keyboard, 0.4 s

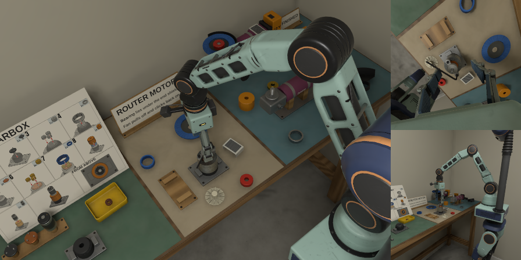R -77 990 693, 1 100 0, -32 0 95, 88. Base. Camera 1118, -8 80 60, 100 10 0

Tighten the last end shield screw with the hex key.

> a32 w16 q4
